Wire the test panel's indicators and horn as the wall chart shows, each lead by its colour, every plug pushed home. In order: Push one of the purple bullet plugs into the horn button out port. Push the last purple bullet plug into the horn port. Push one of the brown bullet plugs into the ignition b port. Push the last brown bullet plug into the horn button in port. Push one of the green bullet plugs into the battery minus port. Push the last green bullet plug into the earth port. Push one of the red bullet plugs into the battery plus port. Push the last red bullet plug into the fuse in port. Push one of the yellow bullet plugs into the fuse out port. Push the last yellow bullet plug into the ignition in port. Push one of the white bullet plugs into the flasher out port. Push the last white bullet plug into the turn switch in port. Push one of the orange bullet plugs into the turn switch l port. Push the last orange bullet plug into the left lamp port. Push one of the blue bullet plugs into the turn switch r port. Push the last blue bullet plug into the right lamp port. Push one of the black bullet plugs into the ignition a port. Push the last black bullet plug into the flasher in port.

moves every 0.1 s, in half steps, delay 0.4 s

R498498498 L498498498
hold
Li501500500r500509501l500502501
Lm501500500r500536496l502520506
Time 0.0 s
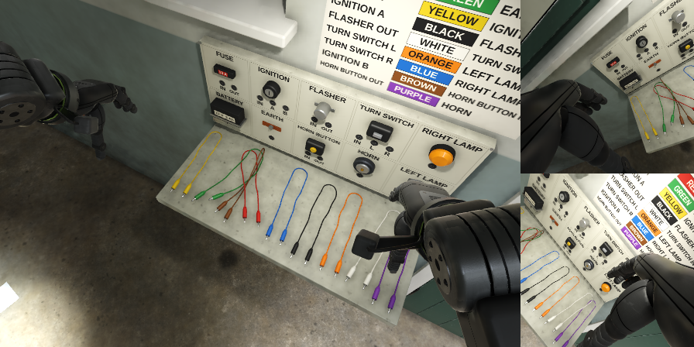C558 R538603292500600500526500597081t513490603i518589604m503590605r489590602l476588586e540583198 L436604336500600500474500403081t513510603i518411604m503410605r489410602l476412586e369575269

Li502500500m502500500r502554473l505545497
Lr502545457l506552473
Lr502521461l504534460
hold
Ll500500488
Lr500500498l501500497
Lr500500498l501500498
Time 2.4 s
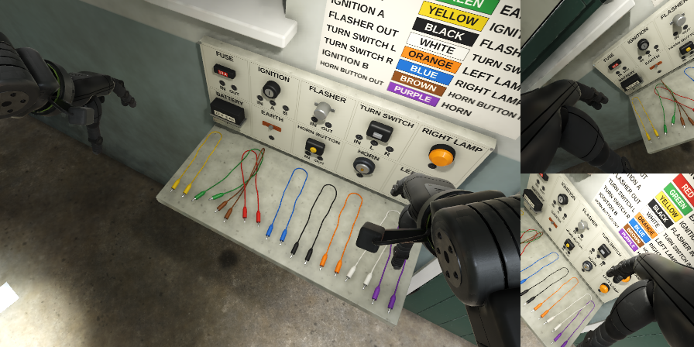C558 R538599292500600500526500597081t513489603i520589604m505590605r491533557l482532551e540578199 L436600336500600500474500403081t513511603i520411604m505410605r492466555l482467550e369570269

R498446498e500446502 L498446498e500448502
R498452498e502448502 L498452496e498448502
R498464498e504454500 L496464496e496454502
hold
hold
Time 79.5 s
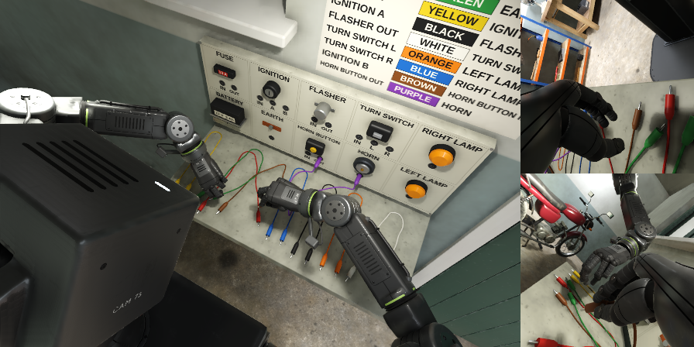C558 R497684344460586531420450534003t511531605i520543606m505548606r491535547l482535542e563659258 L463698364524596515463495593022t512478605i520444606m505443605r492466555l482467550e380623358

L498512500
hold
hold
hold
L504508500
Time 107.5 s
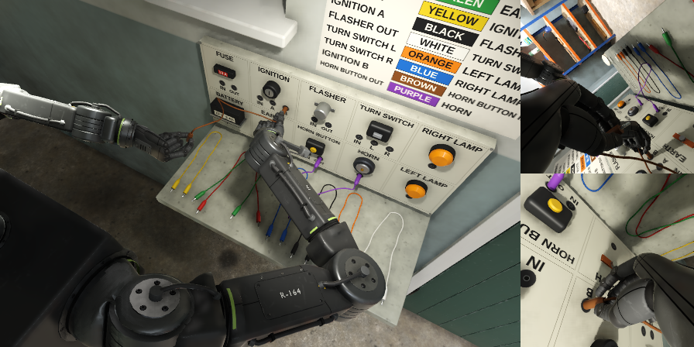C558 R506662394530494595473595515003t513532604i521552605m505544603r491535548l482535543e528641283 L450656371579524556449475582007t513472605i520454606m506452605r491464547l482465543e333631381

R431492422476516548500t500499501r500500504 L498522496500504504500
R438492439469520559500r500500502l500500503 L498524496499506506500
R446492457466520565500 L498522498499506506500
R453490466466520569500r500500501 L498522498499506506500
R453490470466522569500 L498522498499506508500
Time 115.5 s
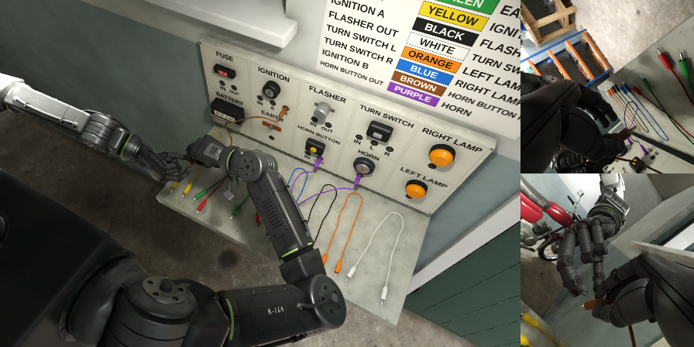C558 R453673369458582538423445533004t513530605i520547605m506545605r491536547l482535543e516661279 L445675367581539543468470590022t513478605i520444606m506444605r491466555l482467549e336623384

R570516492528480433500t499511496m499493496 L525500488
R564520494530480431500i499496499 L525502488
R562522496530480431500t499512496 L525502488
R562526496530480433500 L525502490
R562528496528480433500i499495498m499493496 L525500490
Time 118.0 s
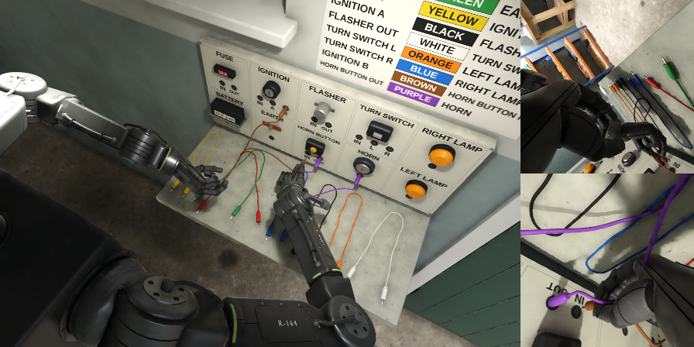C558 R521698379531501595470595509003t513530605i521547605m505545605r491536547l482535543e524653267 L469677359581540542468470590022t513478605i520444606m506444605r491467555l482468550e359637387

L496500500
hold
hold
hold
L498498498
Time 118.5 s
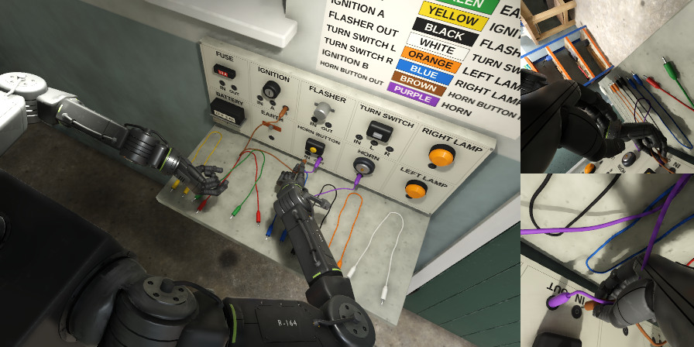C558 R521698380532502595469595509004t513530605i520547605m505545606r491536547l482535543e524653267 L469677359581539542468470590022t513478605i520444606m506444605r491467555l482468550e359637387

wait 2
R503500506508496495500
R505502514513492493500
R505502514513492493500
R503500510
R503498508
R503498510
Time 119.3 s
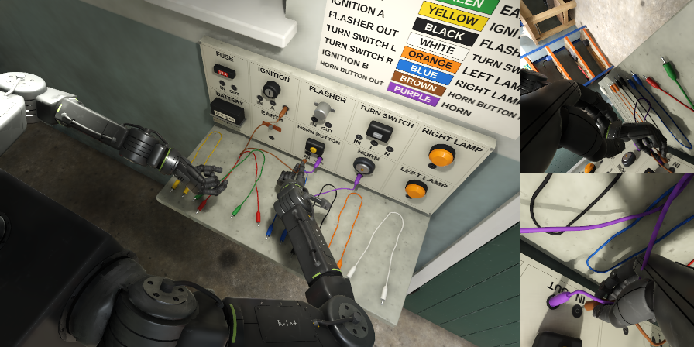C558 R521698380531499595470595510004t513530605i520547605m505545605r491536547l482535543e524653267 L468677359581539542468470590022t513478605i520444606m506444605r491467555l482468550e358637387

R505498512
R505498512
hold
R503498506t501512496
Rt501513495i498495498m500494497
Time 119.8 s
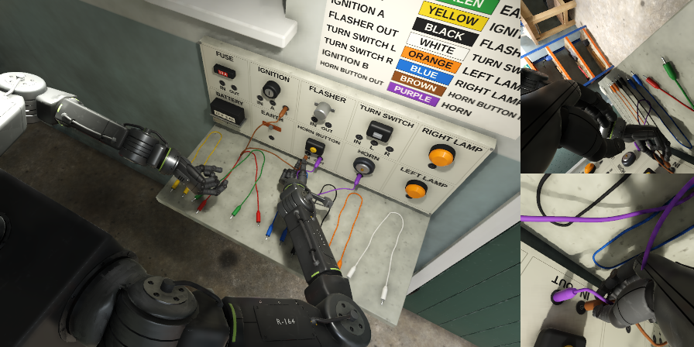C558 R522699383528494596472595514004t513530605i520547605m505545605r491536547l482535543e523655268 L468677359581539542468470590022t513478605i520444606m506444605r491467555l482468550e359637387

Rt501514495i498494498m500493497
hold
hold
hold
R505498506t502519493i498491497m500491496
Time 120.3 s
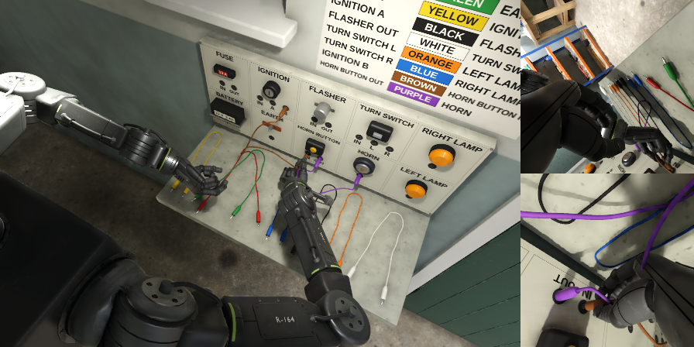C558 R523699384528494596472595514003t512531604i520547605m505545605r491536547l482535543e523654270 L468677359581539542468470590022t513478605i520444606m506444605r491467555l482468550e359637387

R507496509t502520492m500490495
R509496511i498490496m499490495
R507496513t502520492
R509496515
R510496517
R512496519
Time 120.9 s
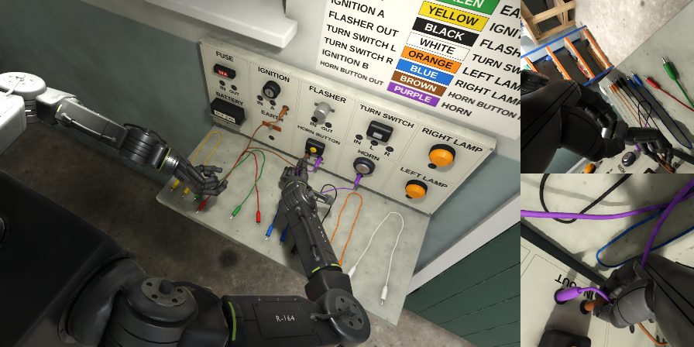C558 R523699385528494596472595514003t513531604i520548605m506545606r491536547l482535543e523654271 L468677359581539542468470590022t513478605i520444606m506444605r491467555l482468550e359637387

R512496521
hold
hold
hold
hold
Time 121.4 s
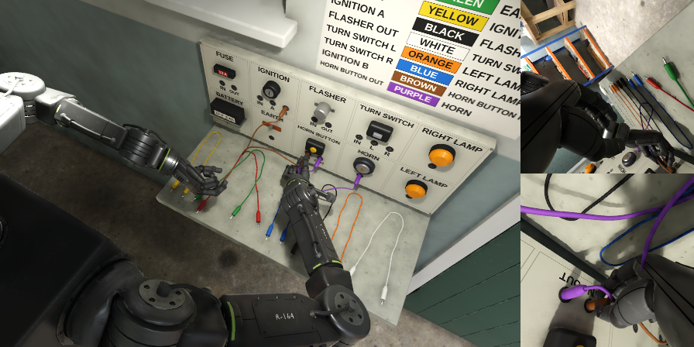C558 R525698386528494596472595514002t512532604i520547605m504544605r491536547l482535543e524653272 L468677358581539543468470590022t513478605i520444606m506444605r491467555l482468550e359637387

hold
hold
hold
hold
hold
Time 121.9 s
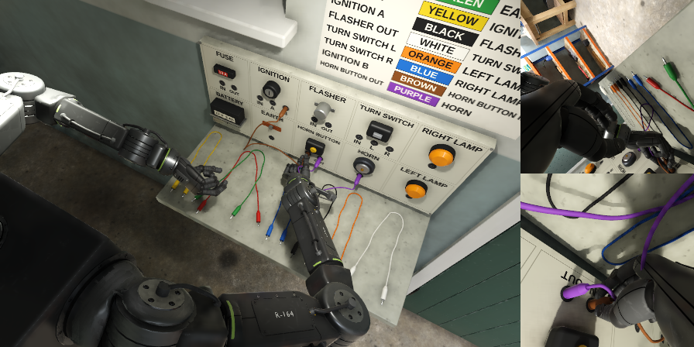C558 R525698387528494596472595514000t511532604i520548605m504542604r491536547l482535543e524653273 L468677358582539543468470590022t513478605i520444606m506444605r491467555l482468550e359637387

hold
R505498508
R500498502t503516494i498492497m500495497r500500501
R498498496t502505498i499499499m501503500l500500501
R498498496t501494500i500506500m501511501r500499504l500499504
R498498496t501490500i500508500m501513501r500498507l501498506
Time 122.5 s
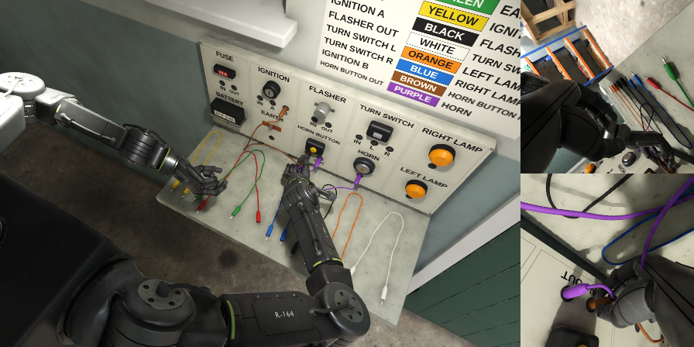C558 R525698387528494596472595514000t511532604i520548605m504542604r491536547l482535543e524653273 L468677358582539543468470590022t513478605i520444606m506444605r491467555l482468550e359637387

R497500492t501489501i500507500m501513501
R493498487t500493500r500499505 L498500496
R485496467t500498500i500501500m500502500l500500502 L501512494498498502500
R479492448500502502500m500499500r501500503 L507524491494496505500
R471488428494508521500r500500501 L511536489485488511500
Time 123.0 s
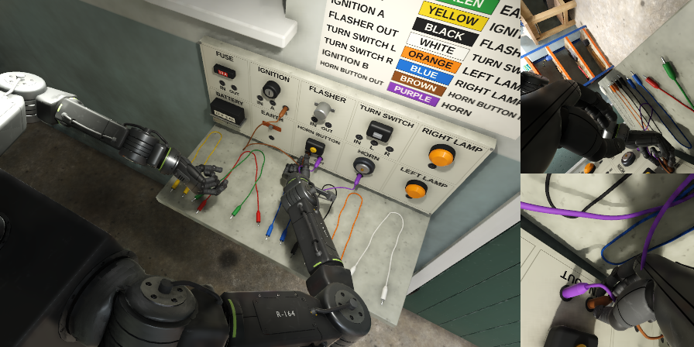C558 R525698387528494596472595514007t512530604i520552605m505547604r491535549l481534545e524653272 L468677359581539542468470590022t513478605i520444606m506444605r491467555l482468550e359637387

R471480424488516541500 L513540487478482518500
R472478434481522560500r500500499 L513538487472478523500
R477476448478526568500 L511532489470476525500
R480478460478528572500 L509526493470476525500
R483478465477528574500 L507522493468476525500
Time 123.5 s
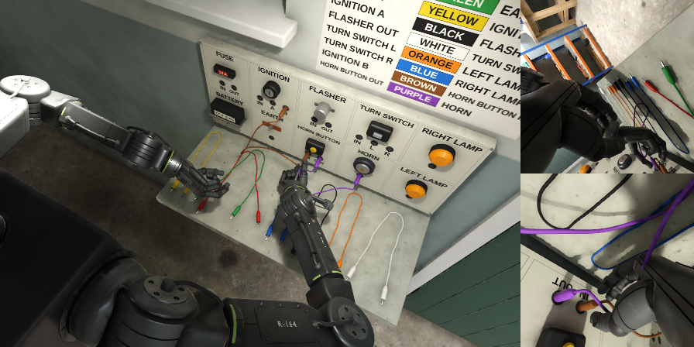C558 R522697379530496595470594513022t513522604i520557605m505557605r492533556l482533550e524653265 L470680358579543543466472590022t513478605i520444606m506444605r491467555l482468550e360640386

R485476467477528574500e515468489 L507520493468476525500
R487474469477528574500 L507518493468476525500
R487472469477528574500 L508518495470474525500
R487472471477528574500 L508518495470474525500
R487472471479528574500 L508518495468476525500
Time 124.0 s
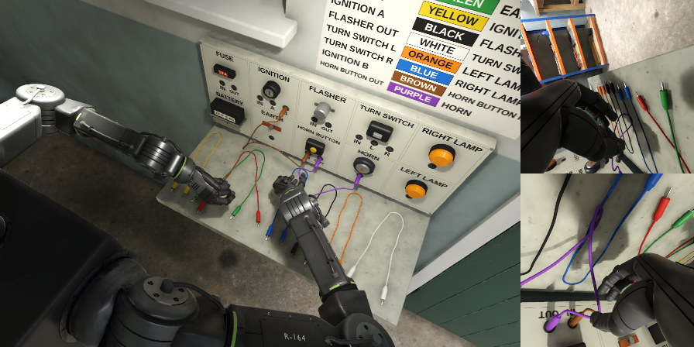C558 R518694367541527587432572510022t513522604i520556605m505556605r492533556l482533550e529644259 L472688356563565543455485588022t513478605i520444606m506444605r491467555l482468550e367644384

R489470471479528574500 L508518497468476525500
R489470471479528574500 L506516497468476525500
R491470469477528574500 L506516497470476525500
R491470469476528572500 L506516497470476525500
R491468469476528572500 L506514499470474525500
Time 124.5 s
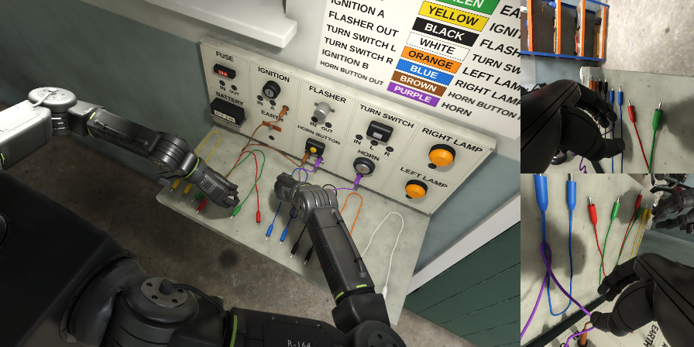C558 R516691361536558573408535517022t513522604i520556605m505556605r492533556l482533550e531639255 L473693355543582537442494581022t513478605i520444606m506444605r491467555l482468550e374645384

R493468468478528572500 L504514500468474525500
R491466467478528572500 L504514500468476525500
R491462463480526566500 L504516500472478523500
R488458459481522558500 L504516500476480520500
R486458459488516543500 L502518498483486514500
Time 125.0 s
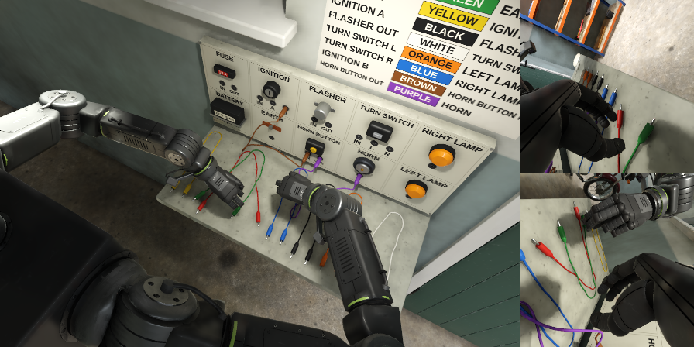C558 R513685353508584554409485537022t512522604i520556605m505556605r492533556l482533550e532636251 L474697354519596521428500570022t513478605i520444606m506444605r491467555l482468550e380646382

R485464463492510527500 L500518498489490509500
R488476475 L498514498
hold
hold
hold
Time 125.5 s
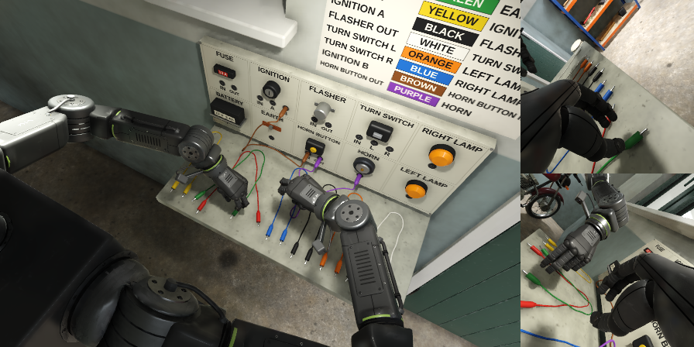C558 R511678346479588543430456556022t512522604i520556605m505556605r492533556l482533550e531632243 L475701354502600503419500558022t513478605i520444606m506444605r491467555l482468550e384648381

hold
L498508498
L498518500
L500530500
L500536500
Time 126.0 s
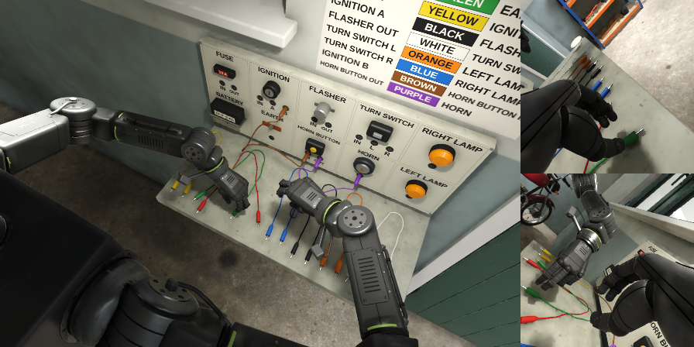C558 R509674342473587542435451559022t512522604i520556605m505556605r492533556l482533550e531629241 L475703354500600500417500555022t513478605i520444606m506444605r491467555l482468550e385649380

L500540498
L498540498
L498532500
L496524500t500496500i500504500m500503500
L496514498t500494500i500506500m500506500
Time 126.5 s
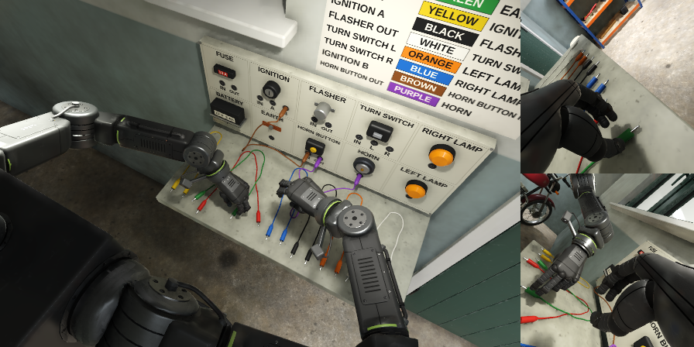C558 R509674342473587542435451559022t512522604i520556605m505556605r492533556l482533550e531629241 L475708354500600500417500556022t513478605i520444606m506444605r491467555l482468550e385651379

L498508498t500494500i500506500
L498504500t500494500i500506500m500506500
Lt500493500i500506500m500506500
Lt500492499i500506500m500506500
Lt500495499m500502500
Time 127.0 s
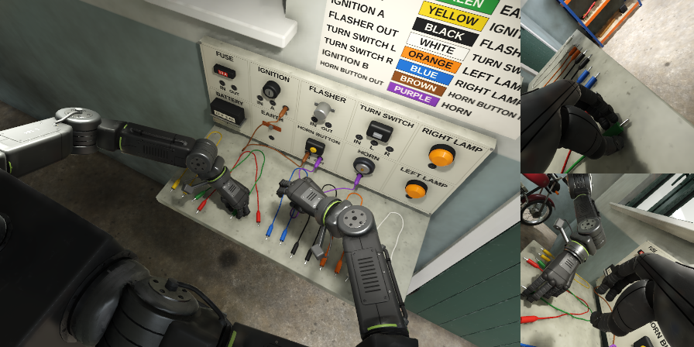C558 R509674342473587542435451559022t512522604i520556605m505556605r492533556l482533550e531629241 L475714354500600500417500556015t513475605i520448606m506448606r491467555l482468550e385654376

Lt500490497i499504498m499503498
L498504498t500485495i498505497m499504497r500500498l501499498
L498496498t501481494i498506497m499506497
L498486498500502498500t501482494m500505497r500500497
R492496499 L500464498502502496500m500506497l501500498
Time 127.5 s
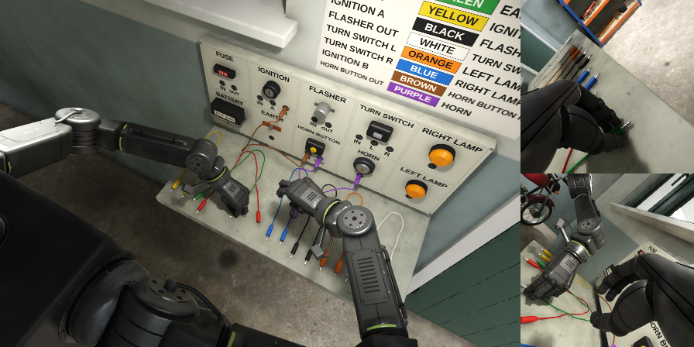C558 R509674342473586542435451559022t512522604i520556605m505556605r492533556l482533550e531629241 L475714354499600500417499556009t513474606i521453606m506453606r491467555l482468550e386654376

R482494498 L500446498507506493500i498508497r500500498
R470494499500494500500 L497440494520516482500m499507497r500500498l500500498
R462494501500488500500 L497446494535528471500
R462496505500482500500 L497456492545536464500r500500498l500500498
R467498507500480500500 L499464490549540459500
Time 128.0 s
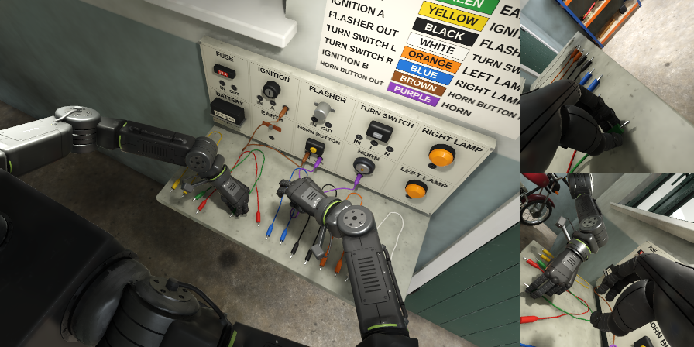C558 R509674342473587542435451559022t512522604i520556605m505556605r492533556l482533550e531629241 L476711354501600501417500556007t513472605i520453606m506452605r491467553l482467547e385653377

R470500507500478500500 L499470490551540459500i499508497r500499498l500499498
R470500507500478500500 L501472490551540459500
R471502509500476500500e501522536 L501474492553540459500
R469502511500476500500 L501476492550542457500r500499498l500499499
R469504513500476500500 L501478492550542457500
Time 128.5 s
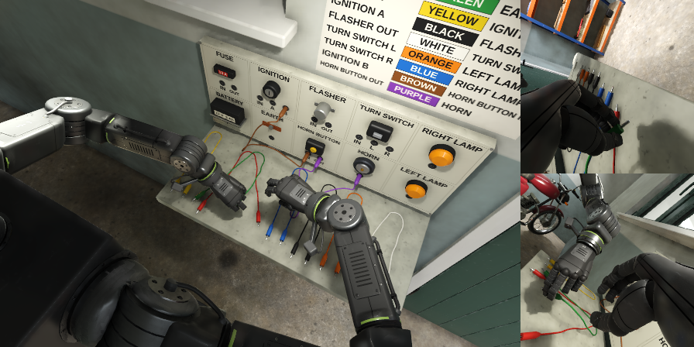C558 R503674343470586540431451553022t512522604i520556605m505556605r492533556l482533550e531631243 L476701353522595522429500571007t513472605i520453606m505453606r492467550l482467545e381649380

R467506513500478500500 L503480494551540459500
R465506515500484500500 L505480493549536461500
R465506513500488500500 L509480493543532466500
R471506513 L509480493532526473500
R479504508 L511480493522518482500
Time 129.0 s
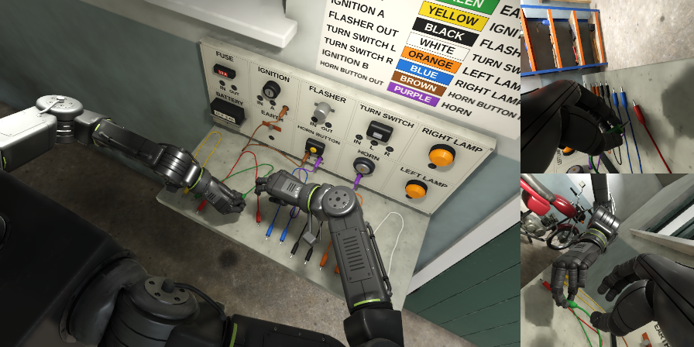C558 R496675345462586534422451539022t512522604i520556605m505556605r492533556l482533550e531636250 L479695352561567543454486587007t513472605i520453606m505452606r492465547l482465543e375649381

R488502505 L508484495511510489500
R492500501
hold
hold
hold
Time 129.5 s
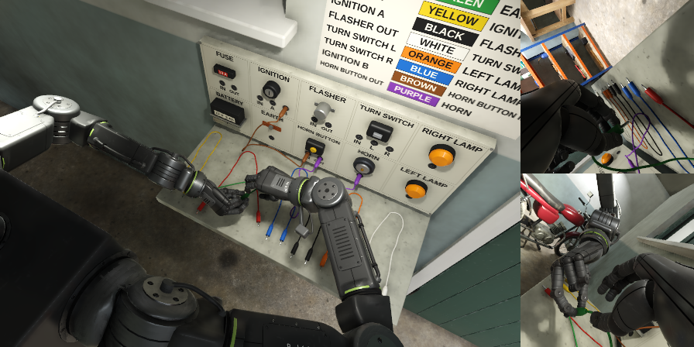C558 R490676348460586531420451534022t512522604i520556605m505556605r492533556l482533550e531640256 L482690351581541543467471590007t513472605i520453606m505452606r492465547l482465543e373650381

R494506503
R490514505
R485526509502500504500
R483532510504502504500
R481534512502502504500
R481532512
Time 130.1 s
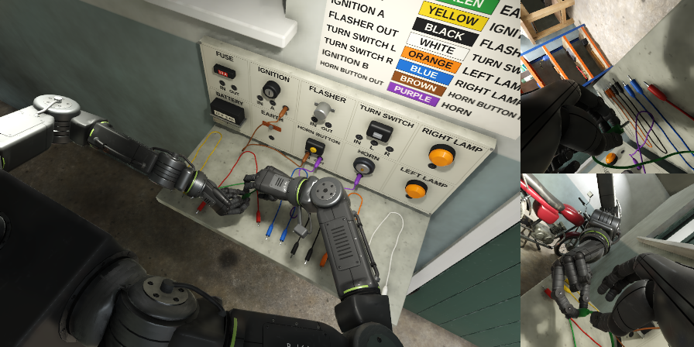C558 R490676348460586531420451534022t512522604i520556605m505556605r492533556l482533550e530641256 L482689351582539542468471590007t513472605i520453606m505452606r492465547l482465543e373649381

R483528510
R487520507
hold
hold
hold
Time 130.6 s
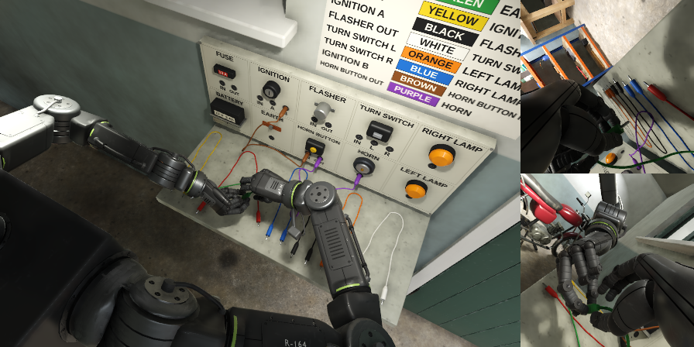C558 R487683350458585532421448533022t512522604i520556605m505556605r492533556l482533550e529645258 L482689351582539542468471590007t513472605i520453606m505452606r492465547l482465543e373649381

Rt500502500i500498500m500497500
R496500500t500504500i500496500m500495500
Ri500496500m500495500
Rt500504500i500495500m500495500
Rt500504500i500495500m500495500
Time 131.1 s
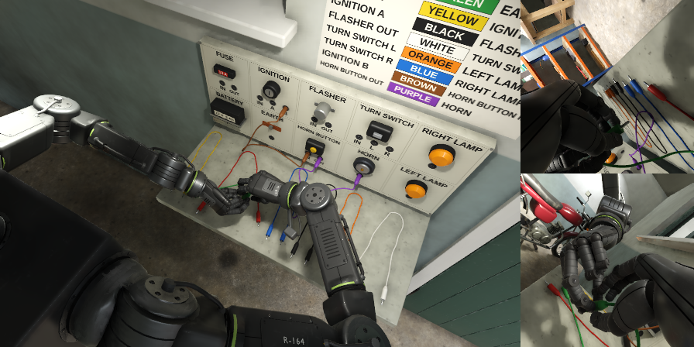C558 R485685351458585532421448534022t512522604i520556605m505556605r492533556l482533550e528647259 L482689351582539542468471590007t513472605i520453606m505452606r492465547l482465543e373649381

Rt500504500i500495500m500495500
Rt500505500i500495500m500495500
Rt500505500i500495500m500495500
Rt501506500i500495500m500499500
Rt501504499i499498500m500498499
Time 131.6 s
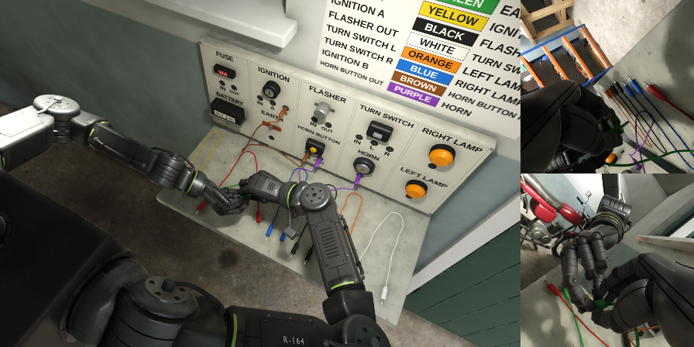C558 R485686351458585532421449534012t512526604i520550605m505549605r492533556l482533550e528647259 L482689351582540542468471590007t513472605i520453606m505453605r492465547l482465543e373649381

Rt501509497i499497498m500496497r500500499l500500499
Rt502513495i498495497m500494496r500500497l500500498
Rm499494497l501500498 Li498509497r500499499
Rt502511497i499496499m499496498l501500498
Rr500500498l501501498
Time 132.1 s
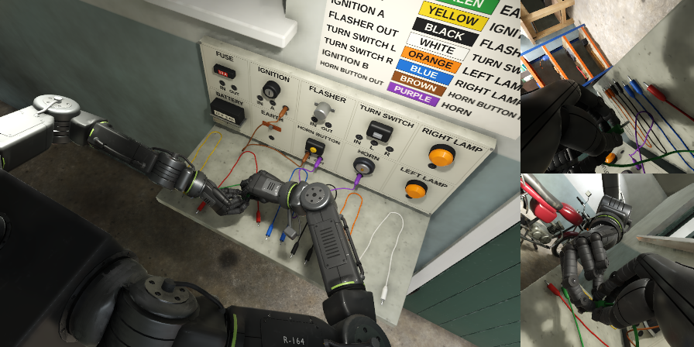C558 R485686351458585532421449534006t512527606i521546606m505546606r492533556l482533550e528647259 L482689351581540542468471590007t513472605i520453606m505453605r492465547l482465543e373649381

Rt502510497r500500498
Rt502511497i499495498m500495498r500500498l500500498
Rt502513496i499494497r500500498l500500498
Rt502510497i499496498r500500498
Rr500500498l500500498
